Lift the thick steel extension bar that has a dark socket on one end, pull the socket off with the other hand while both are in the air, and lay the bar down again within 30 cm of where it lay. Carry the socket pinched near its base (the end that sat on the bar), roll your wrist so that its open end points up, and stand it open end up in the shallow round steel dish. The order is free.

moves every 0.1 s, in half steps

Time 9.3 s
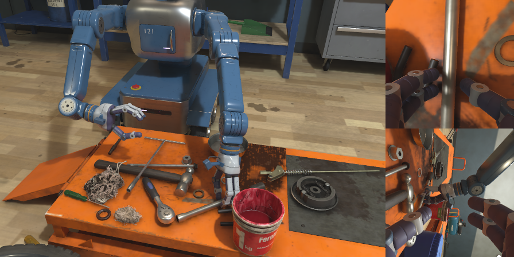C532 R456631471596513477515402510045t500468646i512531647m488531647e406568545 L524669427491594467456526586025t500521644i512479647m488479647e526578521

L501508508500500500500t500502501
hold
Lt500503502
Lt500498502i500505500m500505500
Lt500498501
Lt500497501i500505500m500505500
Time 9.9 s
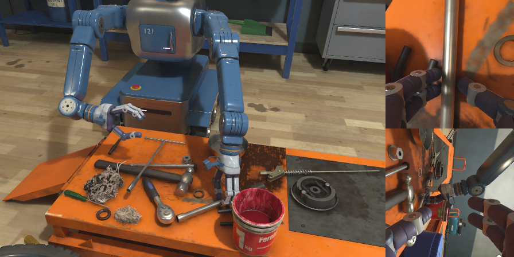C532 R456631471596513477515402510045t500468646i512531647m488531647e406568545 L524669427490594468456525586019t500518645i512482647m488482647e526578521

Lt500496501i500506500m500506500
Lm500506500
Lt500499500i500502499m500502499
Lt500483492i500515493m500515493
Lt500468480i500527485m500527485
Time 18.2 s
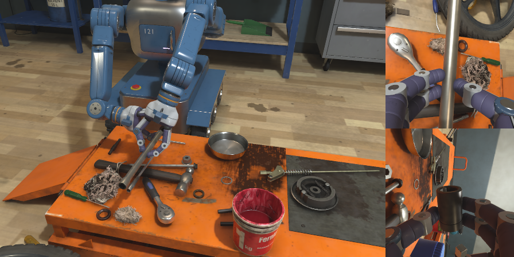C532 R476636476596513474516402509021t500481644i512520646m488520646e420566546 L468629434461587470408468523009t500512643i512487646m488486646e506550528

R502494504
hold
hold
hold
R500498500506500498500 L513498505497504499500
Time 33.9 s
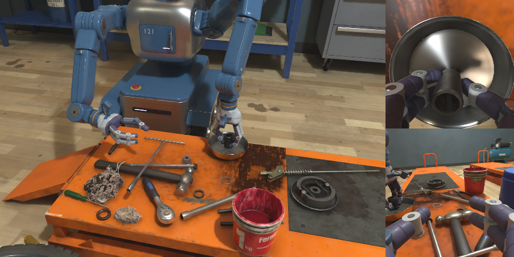C532 R456637468592507461460500408048t500467646i512532647m488532647e408569545 L534664496506600499410506543018t500519644i512484646m488485646e548537540

L503512503
L503508503
L502504504
hold
L502502506
hold
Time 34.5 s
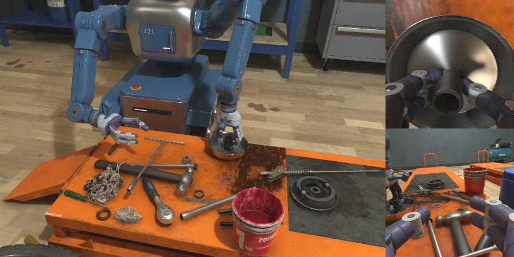C532 R456636469592507461460500408048t500467646i512532647m488532647e408569545 L534666496506600499410506543018t500519644i512483646m488485646e548538538

hold
Lt500469484i500528486m500527487
Lt500489496i500510497m500510497
Lt500501500i500499500m500499500
Lt500503500i500497500m500497500
Lt500504500i500495500m500495500
Lt500512501i500487500m500485500
L502500504t500512501i500487500
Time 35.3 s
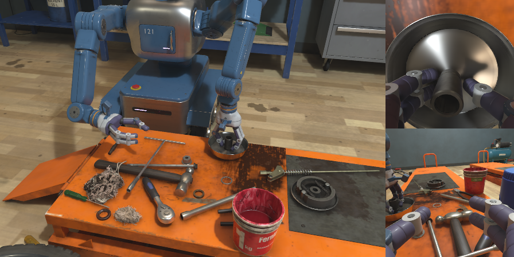C532 R456637468592507461460500408048t500467646i512532647m488532647e408569545 L534666496506600499410506543036t500528645i512475647m488475647e548538538

Lt500506501i500492500m500491500
Li500498500
hold
L502498504
L502494504
L502488504
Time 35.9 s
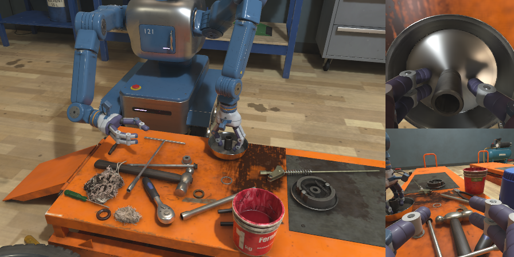C532 R456637468592507461460500408048t500467646i512532647m488532647e408569545 L534666496506600499410506543044t500531645i512470647m488469647e548538539

L502478504
L502468504
L500456504
L500446504
L500436504
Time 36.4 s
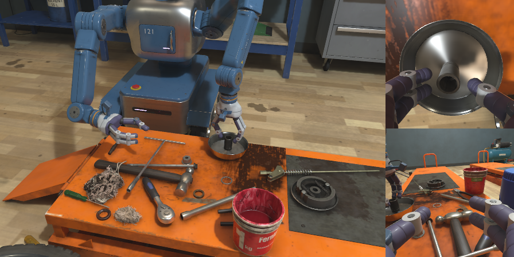C532 R456637468592507461460500408048t500467646i512532647m488532647e408569545 L533655496506600499410506543044t500531645i512470647m488469647e550533543

L500430504
L499428503
L501434502
L502452504
L502468504
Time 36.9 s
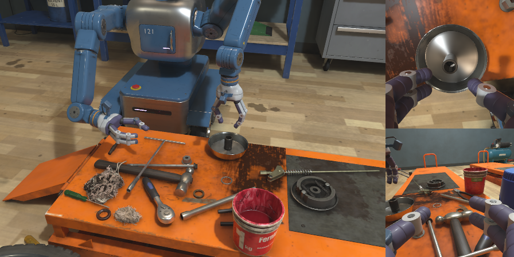C532 R456637468592507461460500408048t500467646i512532647m488532647e408569545 L533640496506600499410506543044t500531645i512470647m488470647e553525553

L502484504
hold
hold
hold
hold
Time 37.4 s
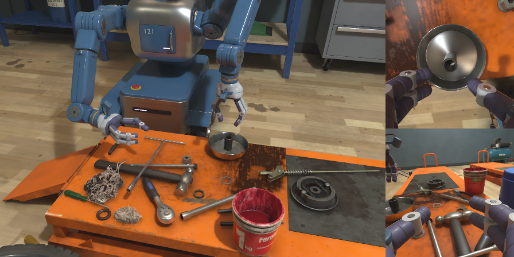C532 R456637468592507461460500408048t500467646i512532647m488532647e408569545 L533639496506600499410506543044t500531645i512470647m488470647e553524554

hold
hold
L502498504
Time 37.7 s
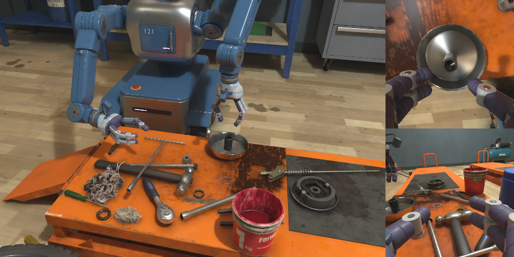C532 R456637468592507461460500408048t500467646i512532647m488532647e408569545 L533639496506600499410506543044t500531645i512470647m488470647e553524554

done
